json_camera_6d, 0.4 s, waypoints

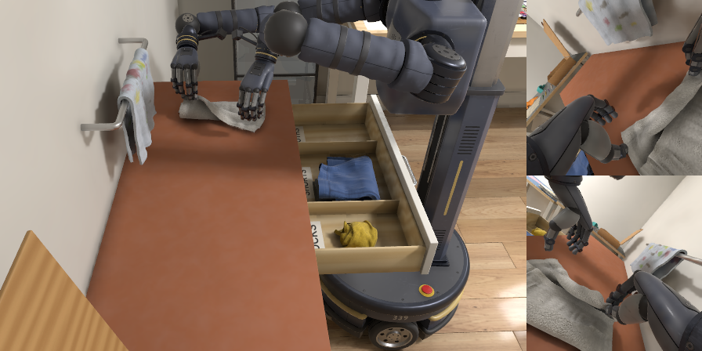R -201 -232 1437, 2 97 23, 5 23 -97, 0, tips 15 38 125, 22 54 127, 7 53 127, -12 47 122, -28 49 109. L -35 -180 1380, -2 80 60, 43 -53 73, 51, tips 15 -13 125, 21 -80 126, 4 -78 126, -13 -79 121, -28 -80 109. Base. Camera 1550, 0 -77 -63
{"right": {"position": [-0.201, -0.232, 1.437], "rotation": [0.999, -0.030, 0.044, 0.050, 0.229, -0.972], "gripper": 0.000, "thumb": [0.015, 0.038, 0.125], "index": [0.022, 0.054, 0.127], "middle": [0.007, 0.053, 0.127], "ring": [-0.012, 0.047, 0.122], "little": [-0.028, 0.049, 0.109]}, "left": {"position": [-0.035, -0.180, 1.380], "rotation": [-0.902, -0.273, 0.335, 0.432, -0.532, 0.729], "gripper": 0.051, "thumb": [0.015, -0.013, 0.125], "index": [0.021, -0.080, 0.126], "middle": [0.004, -0.078, 0.126], "ring": [-0.013, -0.079, 0.121], "little": [-0.028, -0.080, 0.109]}, "base": [0.000, 0.000, 0.000]}

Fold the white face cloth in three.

{"right": {"position": [-0.201, -0.232, 1.437], "rotation": [0.999, -0.030, 0.044, 0.049, 0.229, -0.972], "gripper": 0.000, "thumb": [0.021, 0.083, 0.100], "index": [0.018, 0.027, 0.113], "middle": [0.005, 0.037, 0.119], "ring": [-0.012, 0.048, 0.122], "little": [-0.028, 0.049, 0.109]}, "left": {"position": [-0.053, -0.162, 1.397], "rotation": [-0.899, -0.277, 0.340, 0.438, -0.579, 0.688], "gripper": 0.044, "thumb": [0.015, -0.017, 0.125], "index": [0.021, -0.077, 0.126], "middle": [0.004, -0.077, 0.125], "ring": [-0.013, -0.078, 0.121], "little": [-0.028, -0.080, 0.109]}, "base": [0.000, 0.000, 0.000]}
